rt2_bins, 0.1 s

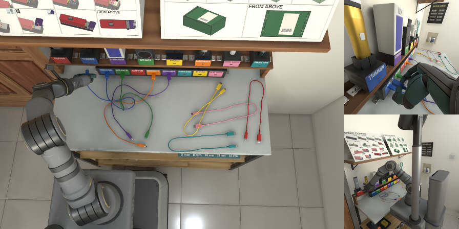R 557 110 136, 64 4 -77, 5 -100 -1, 4, tips 16 27 90, 15 48 91, 6 38 53. Base. Camera 85 -249 1145, 29 1 -96, 2 -100 0

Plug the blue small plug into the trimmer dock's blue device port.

0 130 128 126 127 128 125 255 128 127 129 128 128 128 128 128 128 128 128 128
